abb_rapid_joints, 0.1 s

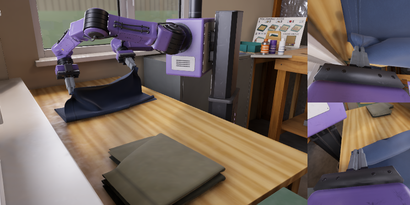R joints 72 19 103 85 101 105 -118, 360 70 942, -75 48 -45, 53 85 1, 4. L joints 113 46 46 80 57 131 -54, 474 409 884, -49 35 -80, -53 -84 -5, 4. Torso joints 687. Base. Camera -319 1185 1188, 42 -84 -33, -90 -44 -2
T_ROB_R: MoveAbsJ [71.6,19.4,102.7,85.2,101.4,105.5,-117.7], vmax, fine, tool0;
T_ROB_R: g_MoveTo 4.0;
T_ROB_L: MoveAbsJ [112.9,45.7,46.4,80.3,56.7,131.1,-54.4], vmax, fine, tool0;
T_ROB_L: g_MoveTo 4.5;
Set_torso [687.1];
Set_base [0.0,0.0,0.0];

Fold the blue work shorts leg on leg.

T_ROB_R: MoveAbsJ [71.7,17.9,99.7,78.1,100.8,110.7,-126.0], vmax, fine, tool0;
T_ROB_R: g_MoveTo 5.5;
T_ROB_L: MoveAbsJ [108.9,39.5,45.1,72.6,58.2,133.1,-58.2], vmax, fine, tool0;
T_ROB_L: g_MoveTo 0.0;
